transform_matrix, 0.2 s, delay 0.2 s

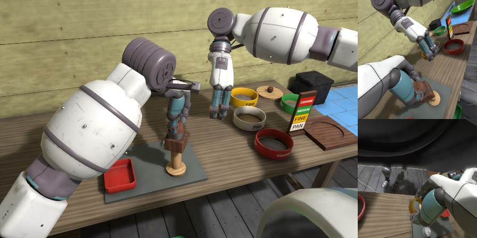R 706 175 199, 0 0 -100, -98 21 0, 49, tips 21 22 153, 30 91 155, 5 92 154. L 620 311 204, -1 0 -100, -94 34 1, 30, tips 21 -33 153, 30 -83 154, 5 -83 154. Base. Camera 50 324 622, 82 -3 -58, -2 -100 1
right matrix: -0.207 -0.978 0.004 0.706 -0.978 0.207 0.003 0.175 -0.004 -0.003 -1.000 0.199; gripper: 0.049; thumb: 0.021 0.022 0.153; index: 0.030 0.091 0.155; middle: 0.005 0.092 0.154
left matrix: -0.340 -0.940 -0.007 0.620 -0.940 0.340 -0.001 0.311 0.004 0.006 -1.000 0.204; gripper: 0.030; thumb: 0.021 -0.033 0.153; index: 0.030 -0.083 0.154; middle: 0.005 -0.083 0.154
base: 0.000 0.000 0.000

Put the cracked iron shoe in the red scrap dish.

right matrix: -0.207 -0.978 0.004 0.706 -0.978 0.207 0.004 0.175 -0.004 -0.003 -1.000 0.200; gripper: 0.034; thumb: 0.022 0.054 0.145; index: 0.030 0.071 0.150; middle: 0.006 0.081 0.150
left matrix: -0.340 -0.940 -0.007 0.616 -0.940 0.340 -0.001 0.330 0.003 0.006 -1.000 0.232; gripper: 0.015; thumb: 0.024 -0.055 0.147; index: 0.030 -0.068 0.150; middle: 0.006 -0.077 0.152
